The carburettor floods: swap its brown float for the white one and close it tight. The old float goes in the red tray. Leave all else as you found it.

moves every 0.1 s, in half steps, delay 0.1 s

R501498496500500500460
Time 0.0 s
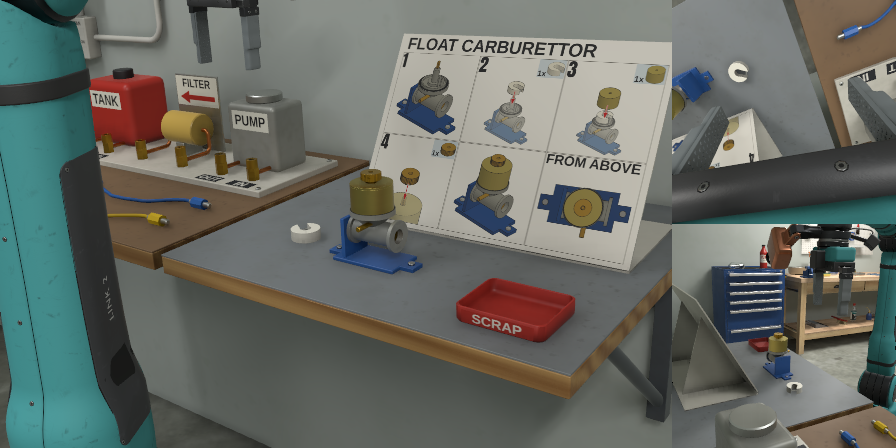C520 R461552547500600500432500574110

R513502486500520500460
R534510472500550500460
R554516456500578500460
R563520449500592500500
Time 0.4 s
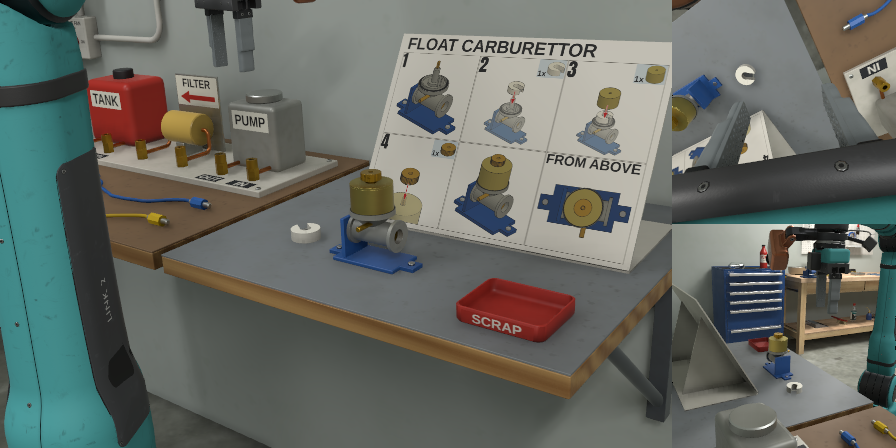C520 R466553544500600500452500588045

R564520445500596500500
R563520447500598498500
R563520447500596498500
R565520448500596498500
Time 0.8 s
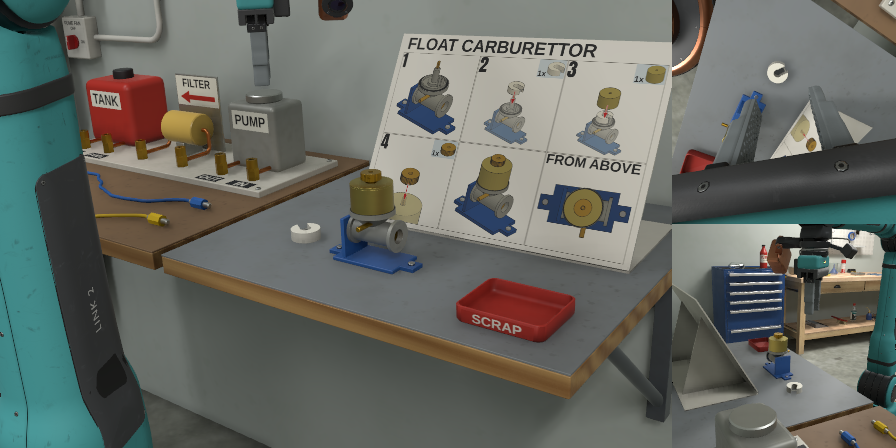C520 R477557535500600501508499600044

R565520448498596500500
R565520448498596500500
R563518447498596500500
R563518447500596500500
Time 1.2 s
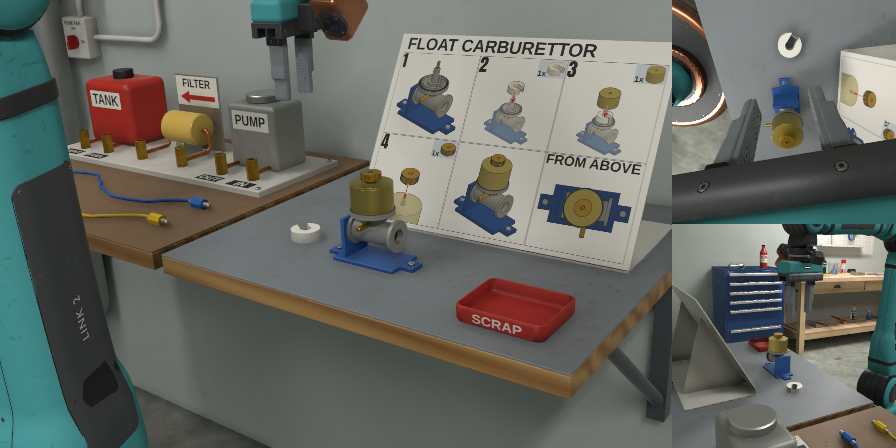C520 R488561526500600500562500578044

R564518445500596500500
R566518446498596500500
R564514445498596500500
R564512445498596498500
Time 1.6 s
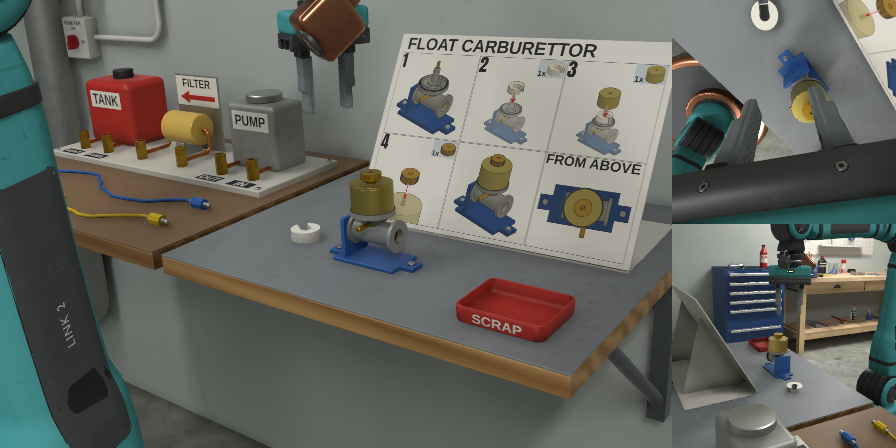C520 R500565517499600500595501531044

R560510445498594498500
R555514448498592498500
R541524459500578500500
R523536476500556500500
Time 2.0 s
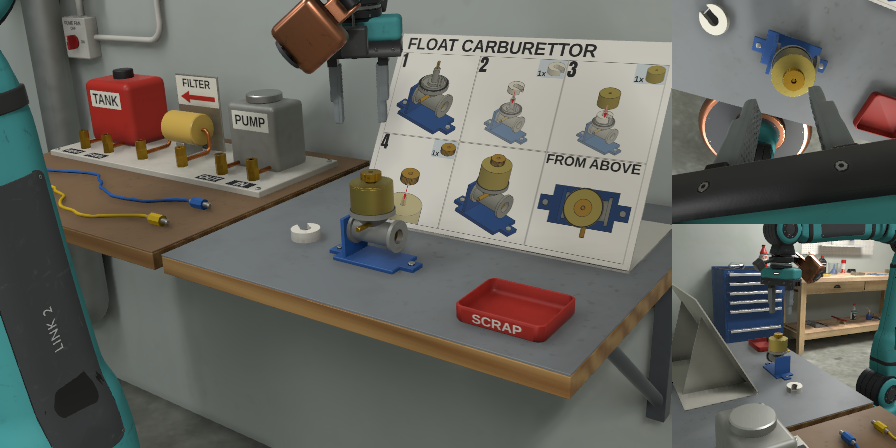C520 R509568508500600500597500476044

R506532489500532500500
hold
hold
R498498498
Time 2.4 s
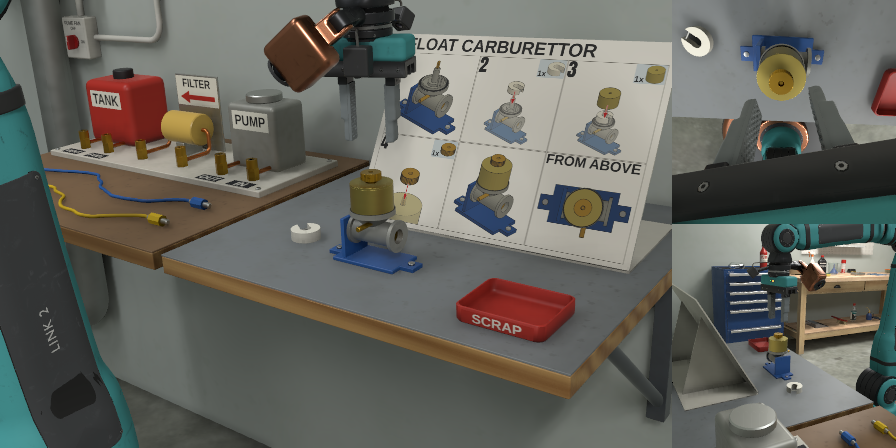C520 R510572507500600500593500462044

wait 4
R498496498
hold
hold
hold
R496520501
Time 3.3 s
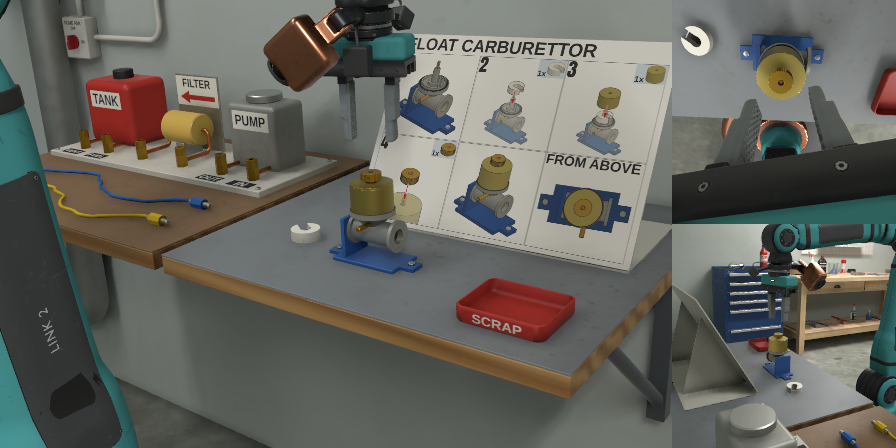C520 R510572507500600500593500463044

R493540503
R493556503
R496556501
R498548500
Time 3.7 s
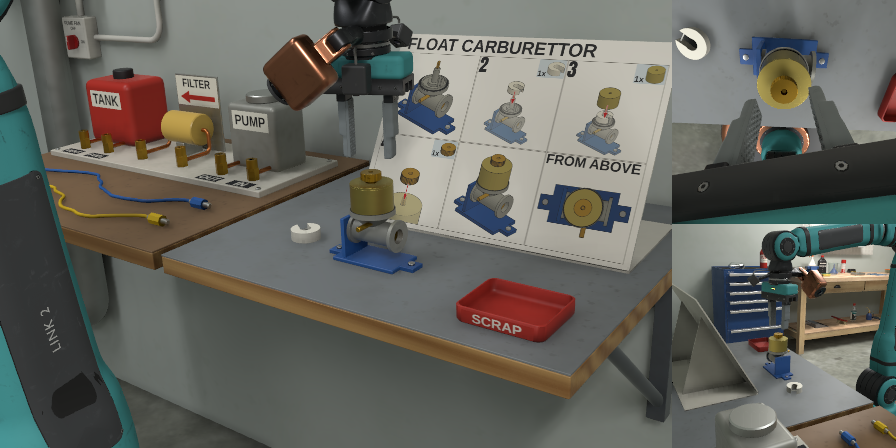C520 R510580507500600500593500463044

R498540498
R498522498
R498510498
hold
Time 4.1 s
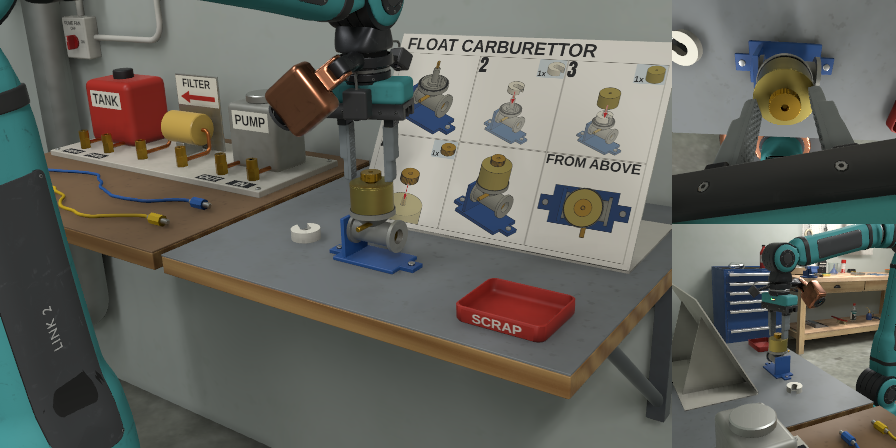C520 R509585507500600500593500463044

hold
R498498498500500500460
R498498498500500500460
R498498498500500500460
R498498500500500500475
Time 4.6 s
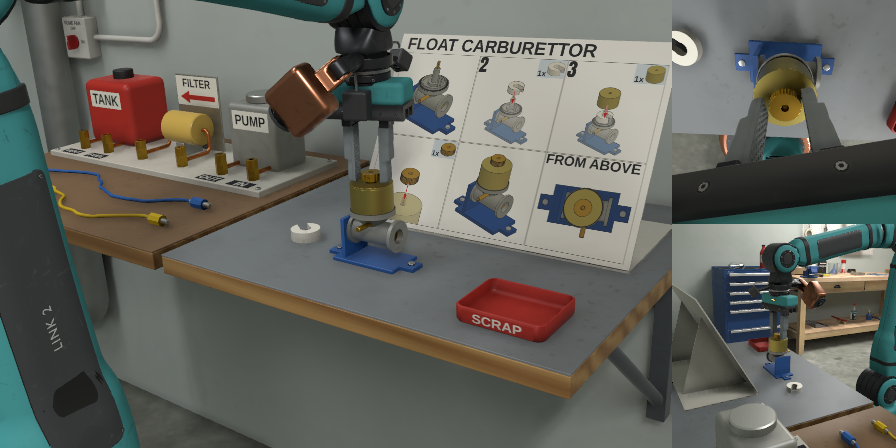C520 R510585507500600500593500463025

hold
hold
R498496500500488500500
R498496500500468500500
R498496500500442500500
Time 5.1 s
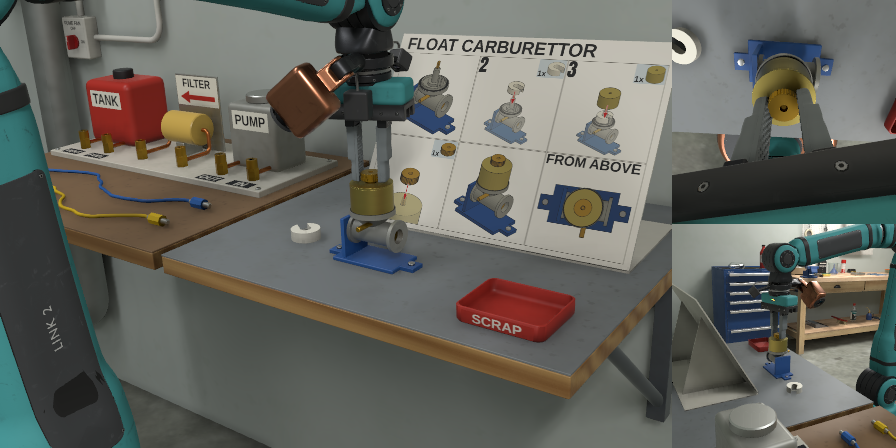C520 R510585507500600500595500469024

R498496500500420500500
R498496500502400500500
R498496500502382500500
R498496500502370500500
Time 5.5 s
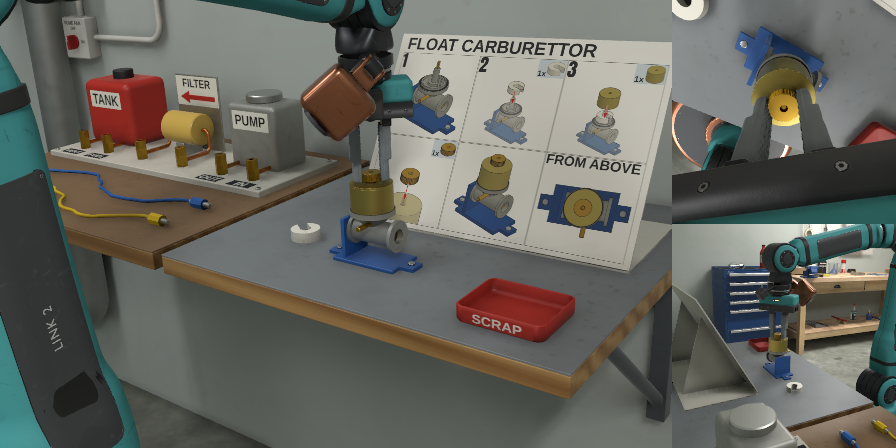C520 R510585507500600500597500524024

R498496500500366500500
R498496500500364500500
R498496500500364500500
R498494500500364500500
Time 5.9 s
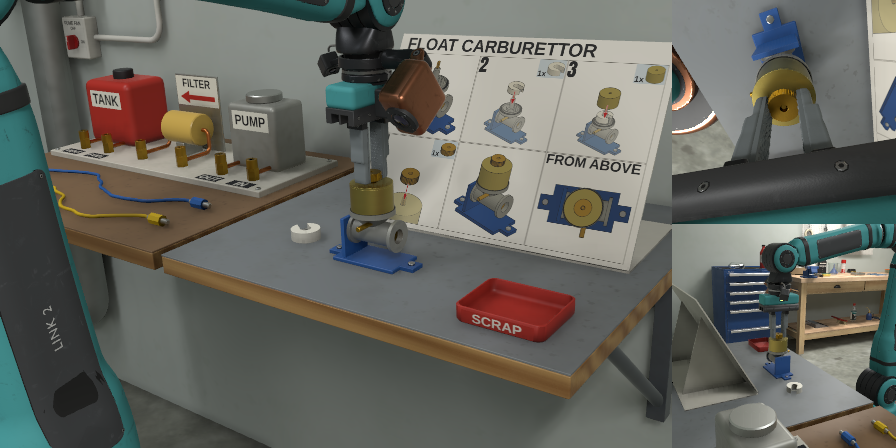C520 R510585507500600500550500587024

R498494500500364500500
R496494499500364500500
R496494499500362500500
R496494499500362500500
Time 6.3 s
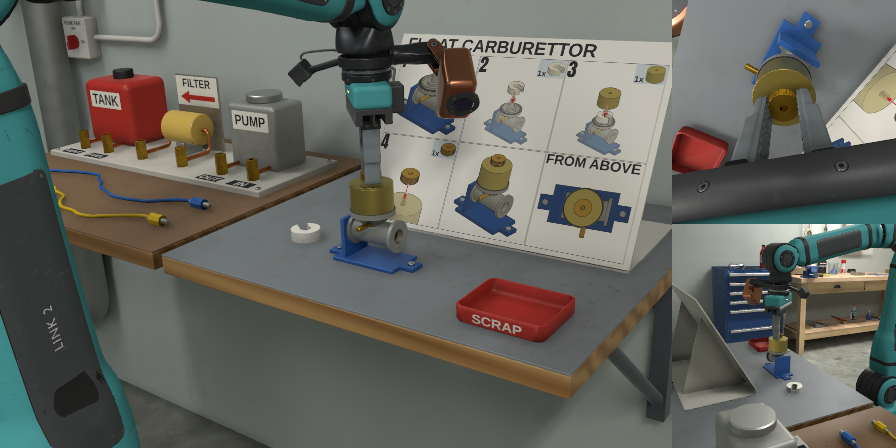C520 R510585507500600500470500595024

R498494500500364502500
R498494500500364502500
R498494498500364502500
R498494498502364500500
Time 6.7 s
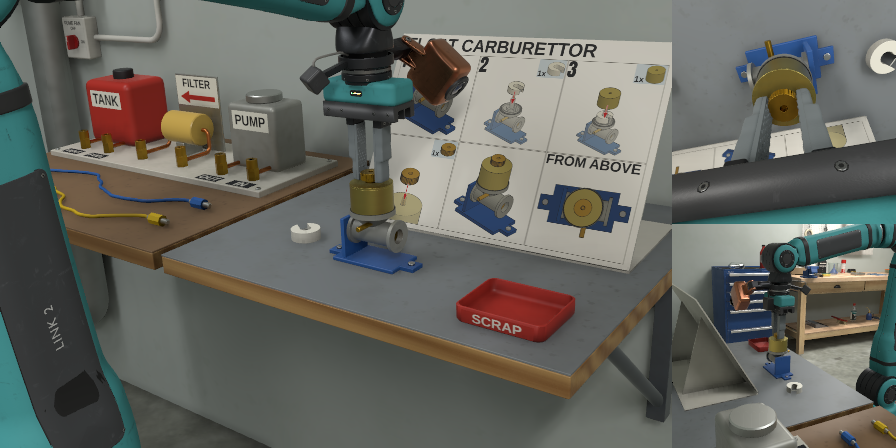C520 R510585507500600499410500543024

R498492500502364500500
R498492500502364502500
R498492500500364502500
R498492500500366502500
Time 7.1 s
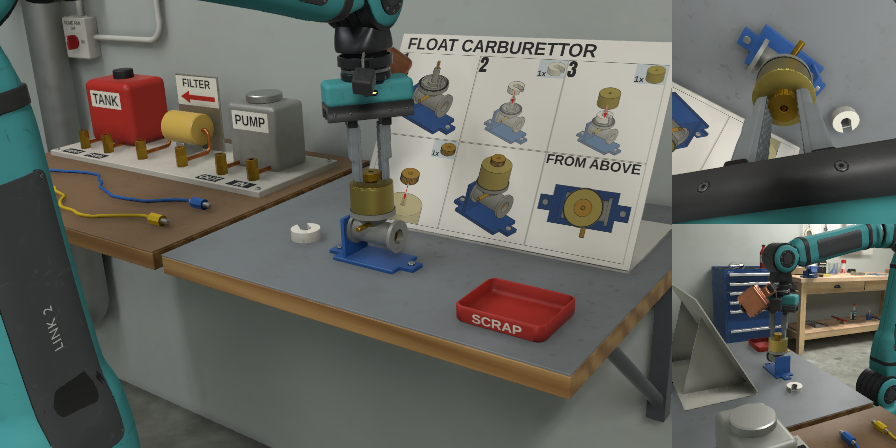C520 R510585507501600499407500463024

R498492498500366502500
R498492498500364502500
R498492498500364502500
R498492498500364502500
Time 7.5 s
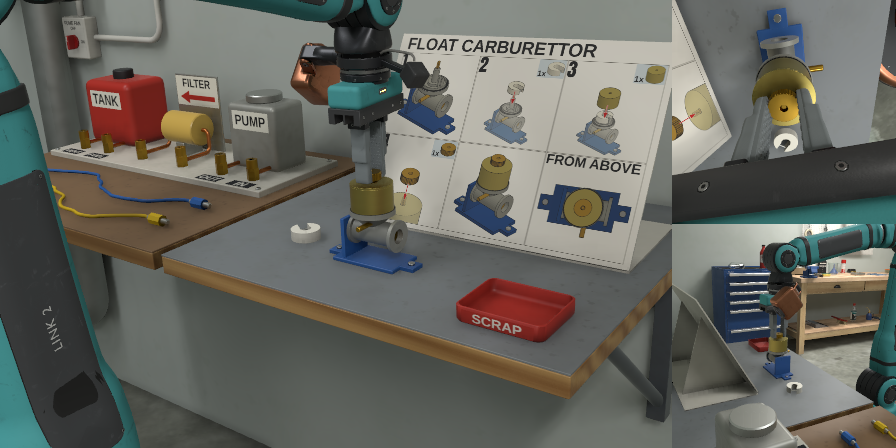C520 R510585507501600500464500407024

R498492500500364502500
R498492500500390502500
R498492500500432502500
hold
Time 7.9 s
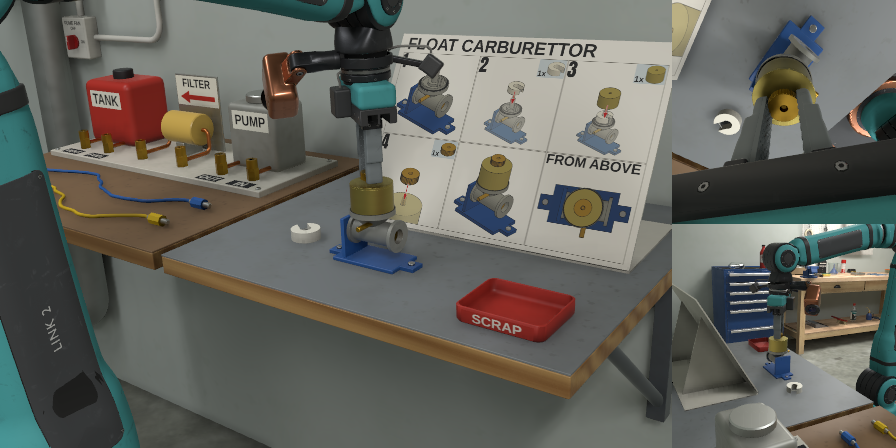C520 R510585507500600500531500405024

hold
hold
hold
R498498498500500500500
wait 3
R498496500500542500510
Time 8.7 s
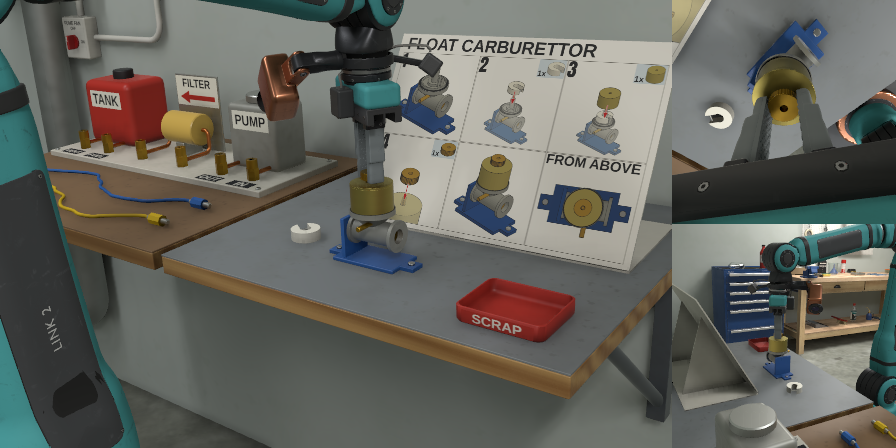C520 R510585507500600500534500406024

R498492500498582500500
R498492500498618500500
R500496498500630500500
R500498498500636500500
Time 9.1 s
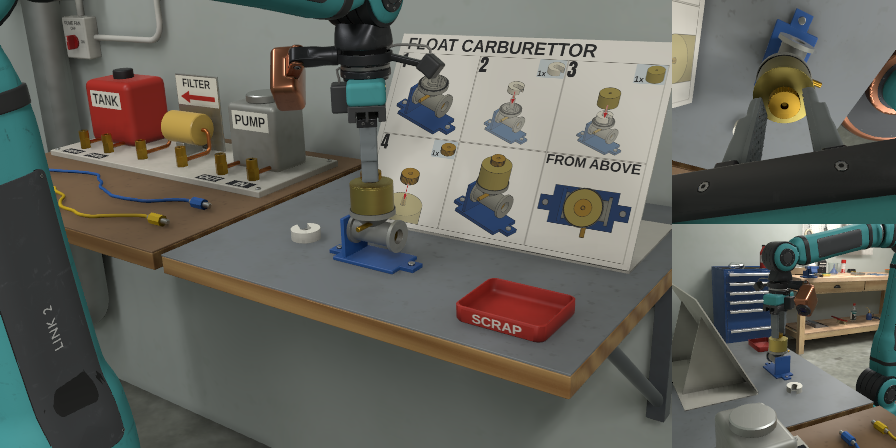C520 R510584507500600499477499403034

R498500498500638498500
R498498498500638498500
R498498498500638498500
R498498498502638498500
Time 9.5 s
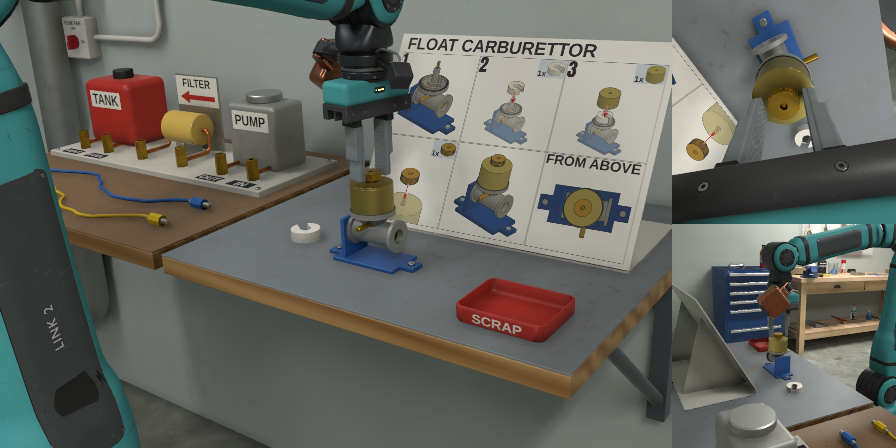C520 R510584507500600499412499452034

R498500500500638498500
R498500500500638498500
R498498500500638500500
R500498498500636500500
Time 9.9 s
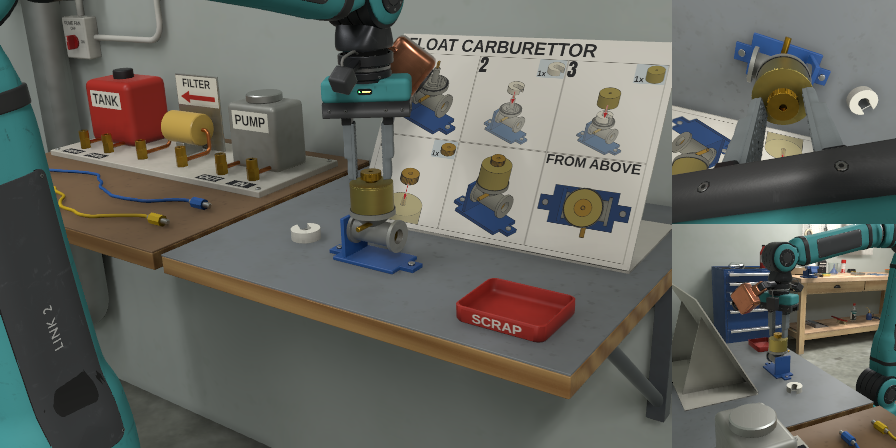C520 R510585507500600499406500533034

R498498498500636500500
R498498498500638498500
R498498500498638498500
R498498498498638498500
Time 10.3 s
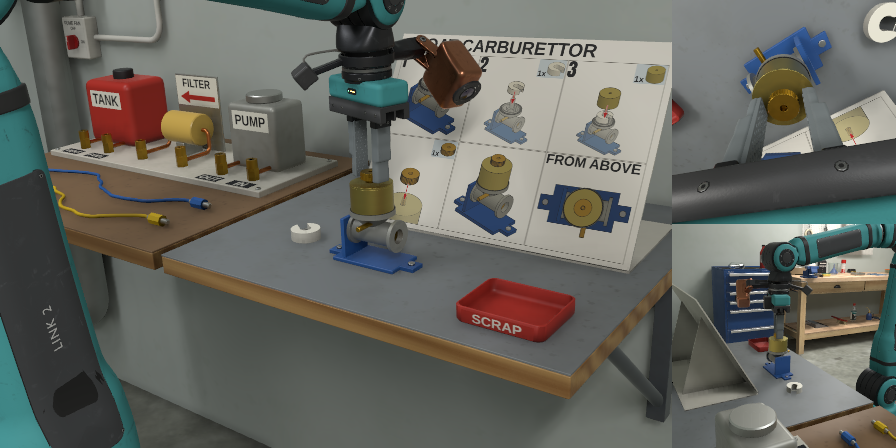C520 R509585507500600500461500592034

R500500500498638500500
R500500498500638500500
R500498500500638500500
R498498498500638500500
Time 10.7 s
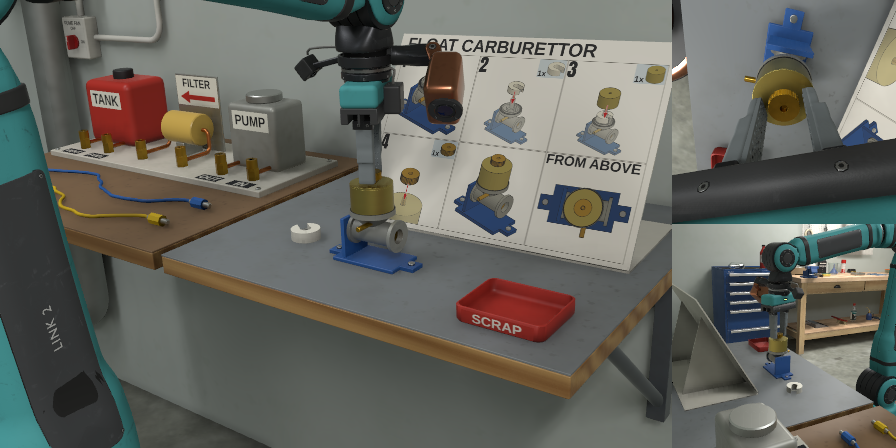C520 R510585507500600500543500590034

R498498500500638500500
R498498498500636500500
R500498500500636500500
R498498498500638502500
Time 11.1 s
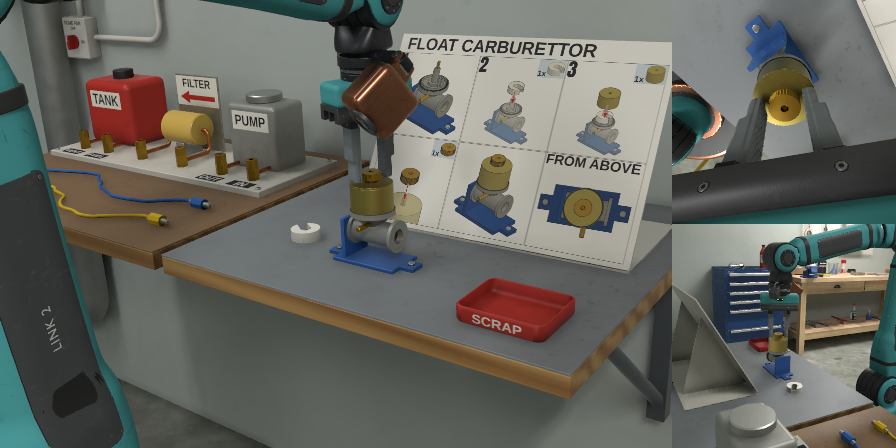C520 R510585507500600500596499529034

R498500500500636502500
R498498498500604502500
R500498498500558500500
R500498498500520500500
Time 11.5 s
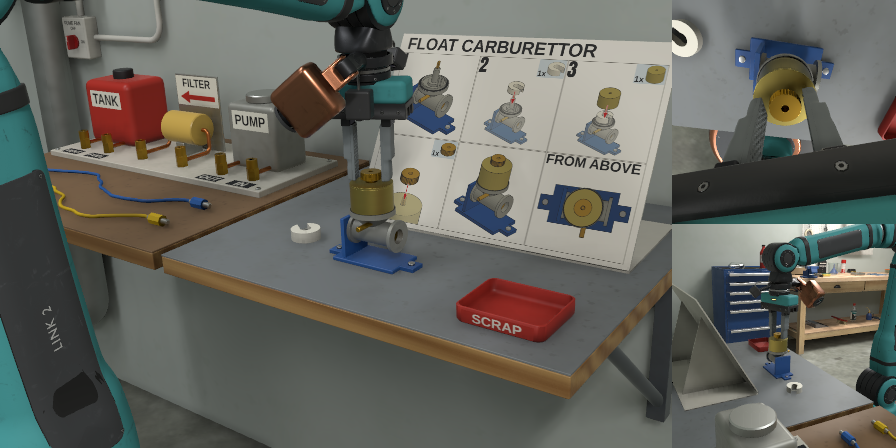C520 R510585507500600500593500464034

R498498498500504500500
hold
hold
R500498500500500500486
R500498500
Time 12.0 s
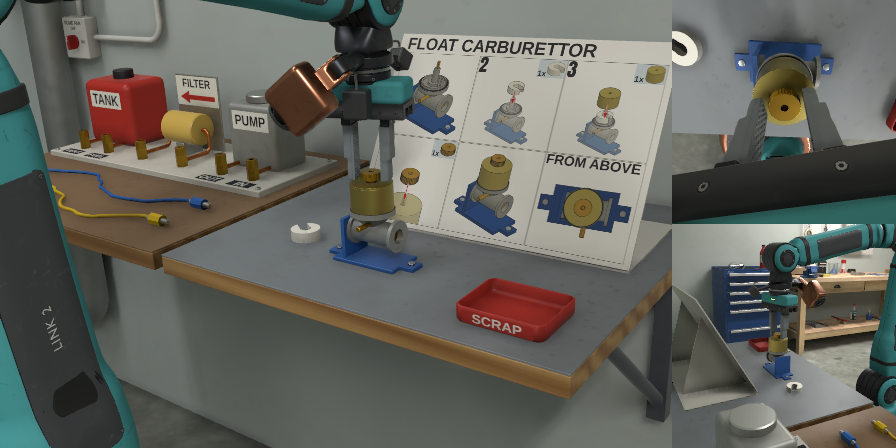C520 R510585507500600500593500463032

hold
hold
R498498500500498500500
R498498500500466500500
R498498500500420500500
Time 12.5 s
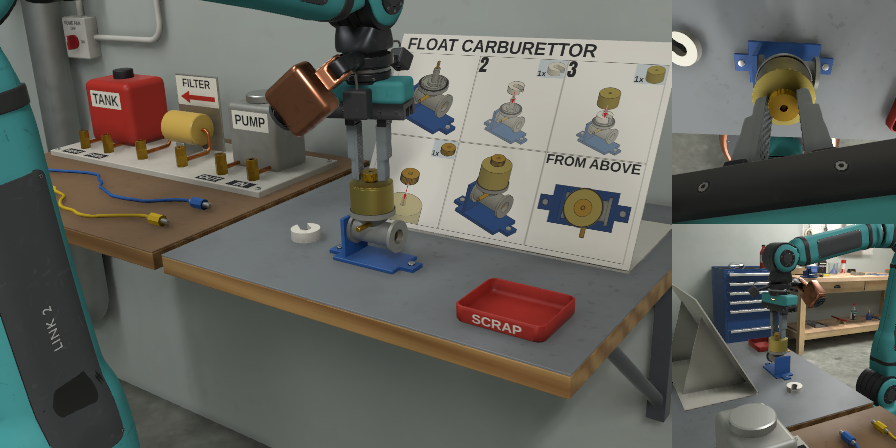C520 R510585507500600500593500463024

R498498500500382500500
R498498500500366500500
R498496500500362500500
R498496500500360500500
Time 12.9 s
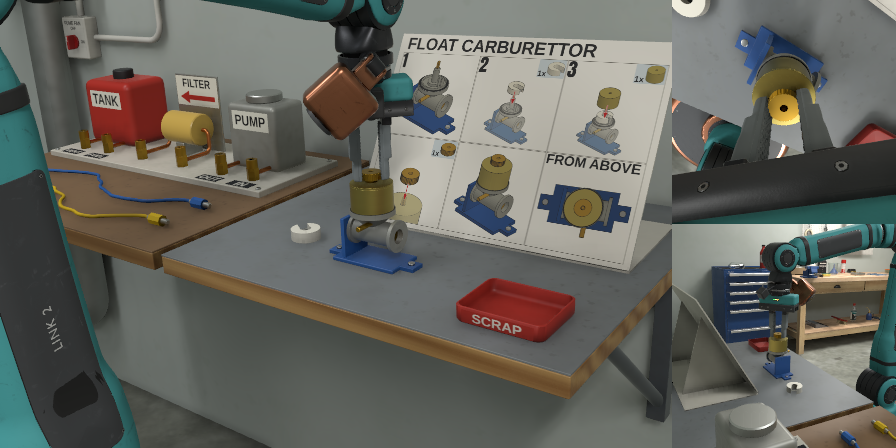C520 R510585507500600500596500529024

R498496500500360502500
R498496500500360500500
R498496500500362500500
R498496500502362500500
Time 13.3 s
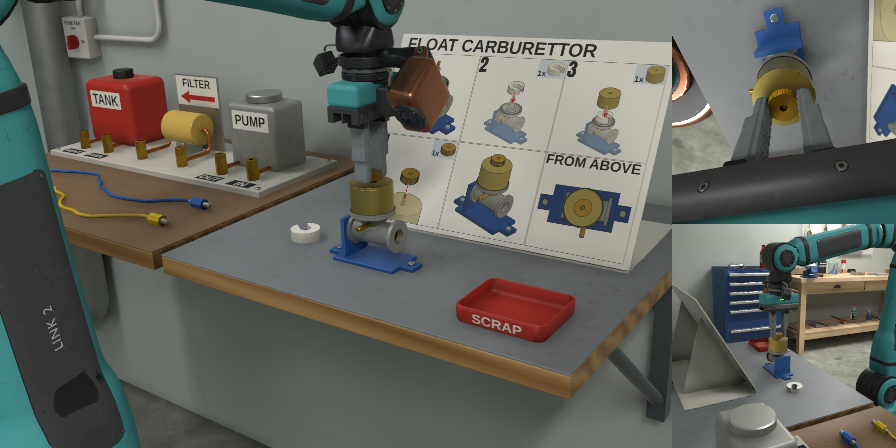C520 R510585507500600499542501591024

R498496500502362500500
R498496500502360500500
R498496500502362500500
R498494500502362500500
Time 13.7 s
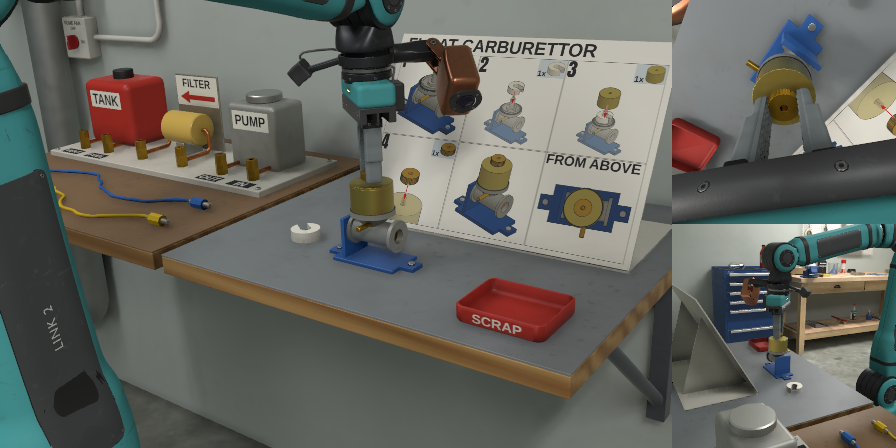C520 R510585507500600499461501592024

R498494500502362502500
R498494500502362502500
R498494500500362502500
R498494500502362500500
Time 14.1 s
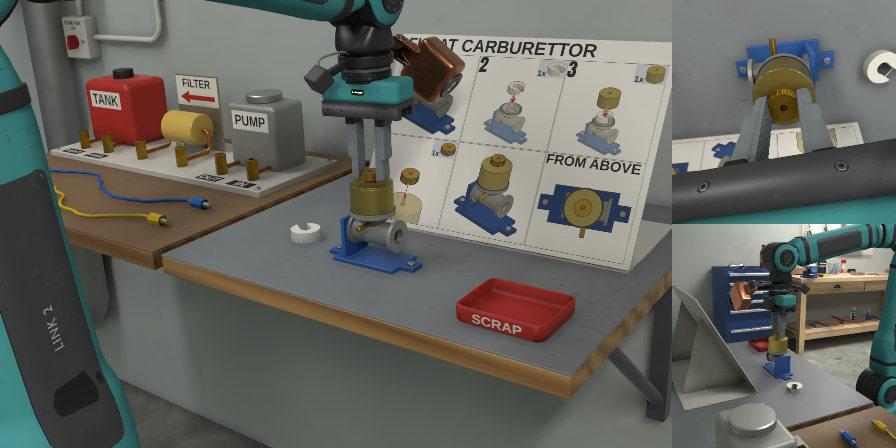C520 R510585507500600499406500533024

R498494500502362500500
R498494500502362502500
R498494498500362502500
R498494498500362502500
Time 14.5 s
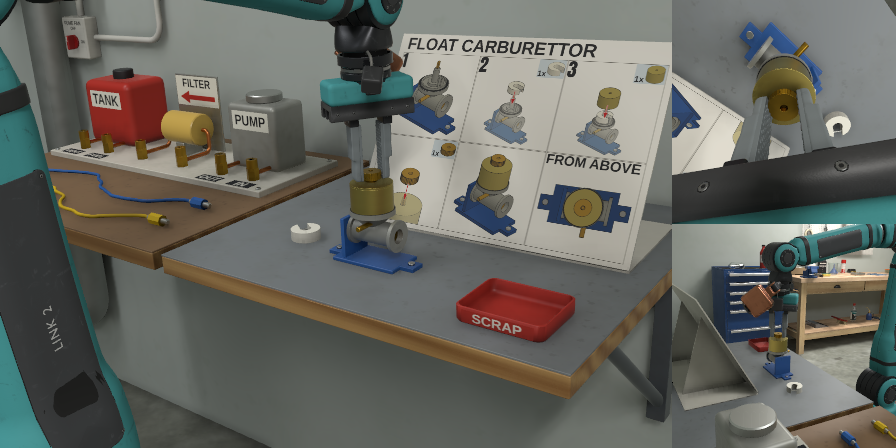C520 R510585507500600500418500443024

R498492498500362502500
R498492500500362502500
R498492500500362502500
R498492500500364502500
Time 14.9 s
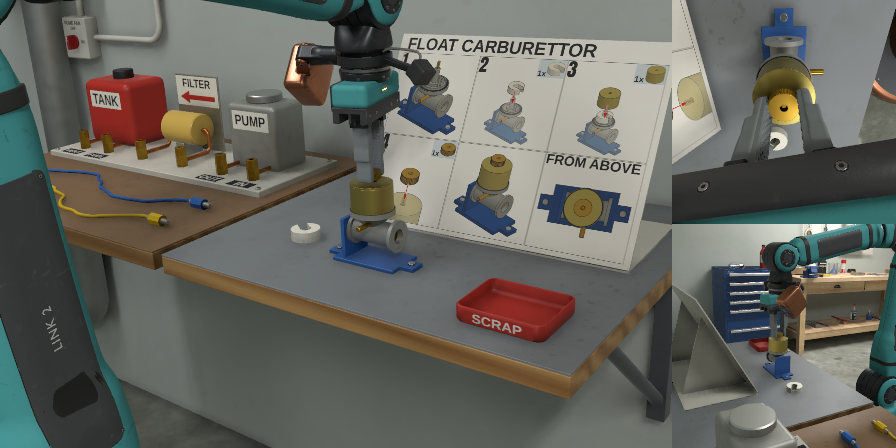C520 R510585507500600500477500403024

R498492500500396500500
R498492500500442500500
R498492500500480500500
hold
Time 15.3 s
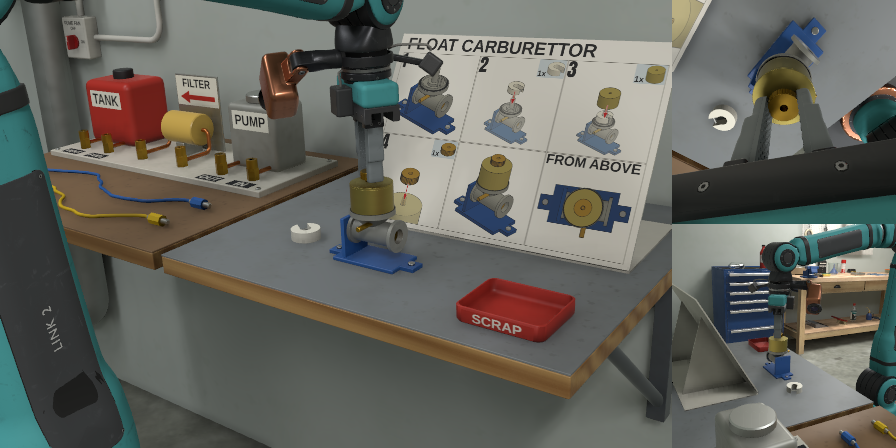C520 R510585507500600500533500406024

hold
R498498498500500500500
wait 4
R498498498500500500500
hold
hold
hold
R498496498500542500510
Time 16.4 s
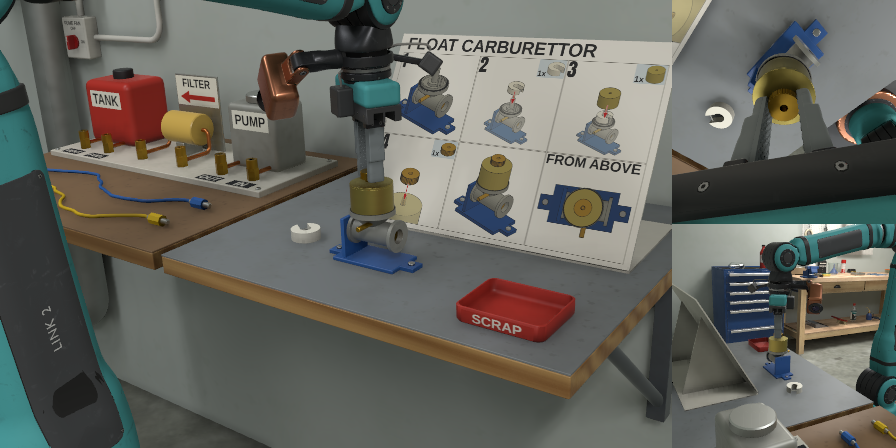C520 R510585507500600500534500406024

R498494500500582500500
R498494500500618500500
R500496500500630500500
R500498498500636500500
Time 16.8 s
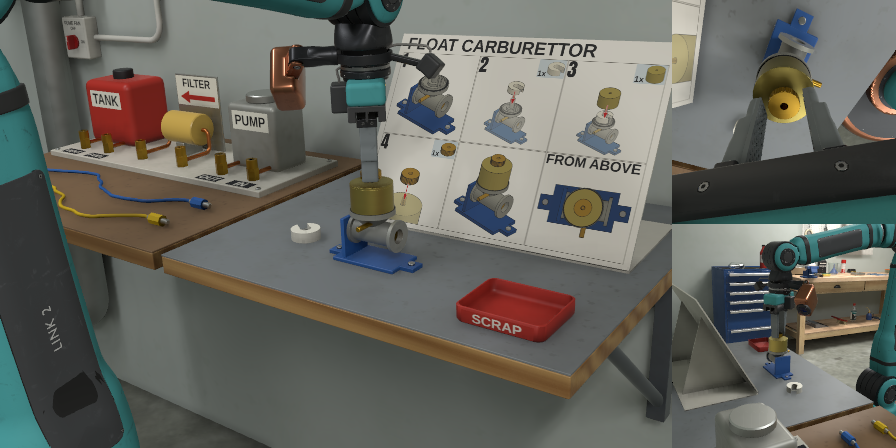C520 R510584507500600500467500406034

R498498498500638500500
R498498498500638500500
R498498498500638498500
R498498498500638498500
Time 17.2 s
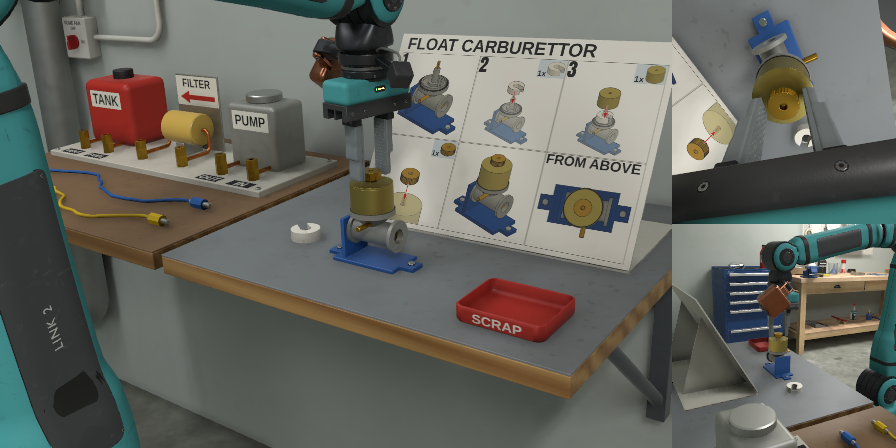C520 R510584507499600499412499452034

R498498500500638498500
R498498500500636498500
R500500500500636498500
R498500498500638498500
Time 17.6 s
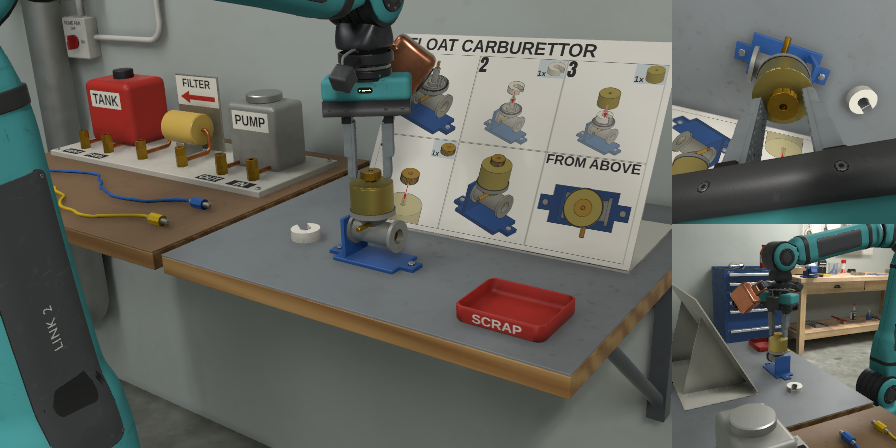C520 R510584507500600499406500533034

R498498498500638500500
R498498498500638500500
R500498500500638500500
R500500500498638500500
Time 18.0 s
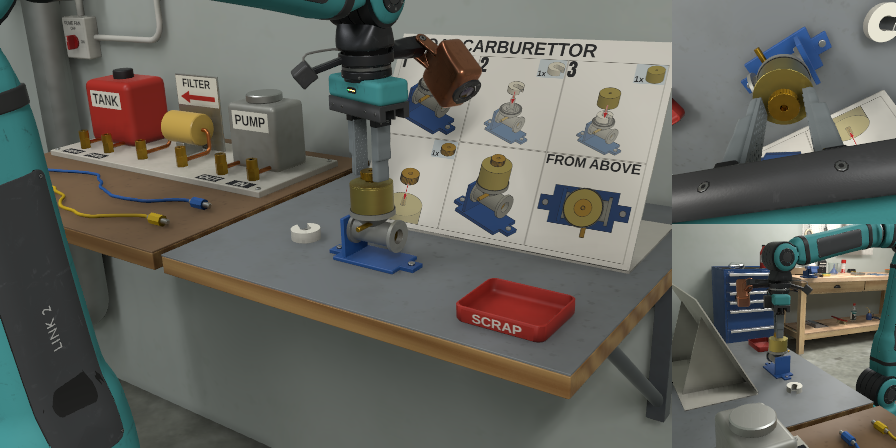C520 R510585507499600500461500592034

R498498500498638500500
R498498498498636500500
R498498498500638498500
R498498498500638500500
